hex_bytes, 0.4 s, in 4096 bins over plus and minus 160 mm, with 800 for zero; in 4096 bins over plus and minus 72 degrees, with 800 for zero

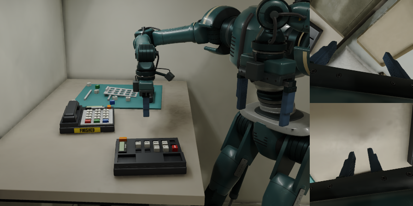R -28 427 1185, 1 100 -1, 4 -1 -100, 30. L 234 259 726, 0 100 0, 53 0 -85, 110. Base. Camera 497, 0 32 95, 100 -1 0

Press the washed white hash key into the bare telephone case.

6D82DE7F38067FF80EBB1800800800800800800000800800800
